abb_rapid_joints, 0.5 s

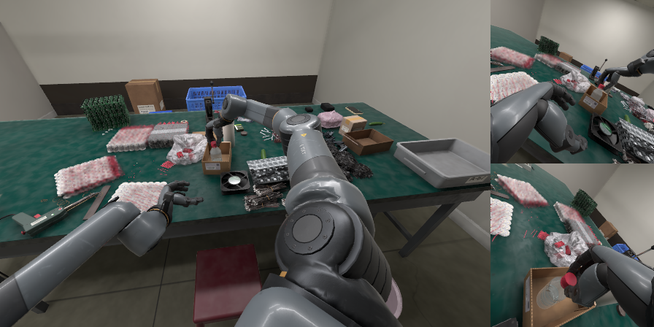R joints 55 79 -68 39 -56 47 146, 643 -608 887, 1 1 -100, 100 -9 1, 14, tips 15 33 123, 25 68 125, 6 58 123, -14 43 57. L joints 72 12 -73 76 -150 25 -62, 500 -335 879, -14 -87 -48, -99 16 0, 66, tips 17 -6 123, 27 -88 125, 6 -88 125, -16 -88 121. Torso joints 568. Camera 100 -71 1337, 46 -65 -60, -82 -58 0
T_ROB_R: MoveAbsJ [55.1,79.2,-68.3,39.5,-56.2,46.7,146.1], vmax, fine, tool0;
T_ROB_R: g_MoveTo 13.7;
T_ROB_R: Set_thumb [15.3,32.5,122.6];
T_ROB_R: Set_index [25.4,67.5,125.3];
T_ROB_R: Set_middle [5.6,57.9,123.5];
T_ROB_R: Set_ring [-13.6,43.2,56.7];
T_ROB_L: MoveAbsJ [72.2,11.6,-73.4,75.6,-150.3,24.8,-61.9], vmax, fine, tool0;
T_ROB_L: g_MoveTo 65.9;
T_ROB_L: Set_thumb [16.6,-5.5,123.4];
T_ROB_L: Set_index [27.3,-87.6,124.8];
T_ROB_L: Set_middle [5.6,-88.3,124.5];
T_ROB_L: Set_ring [-16.3,-88.5,121.0];
Set_torso [568.0];

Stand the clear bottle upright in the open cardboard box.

T_ROB_R: MoveAbsJ [55.0,79.1,-68.3,39.4,-56.2,46.6,146.1], vmax, fine, tool0;
T_ROB_R: g_MoveTo 19.3;
T_ROB_R: Set_thumb [14.4,30.2,122.7];
T_ROB_R: Set_index [25.5,71.0,125.4];
T_ROB_R: Set_middle [5.6,61.1,123.7];
T_ROB_L: MoveAbsJ [72.2,11.6,-73.4,75.5,-150.3,24.8,-61.9], vmax, fine, tool0;
T_ROB_L: g_MoveTo 66.1;
T_ROB_L: Set_thumb [16.5,-5.7,123.4];
T_ROB_L: Set_index [27.2,-87.8,124.8];
T_ROB_L: Set_middle [5.6,-88.9,124.6];
T_ROB_L: Set_ring [-16.0,-89.2,120.9];
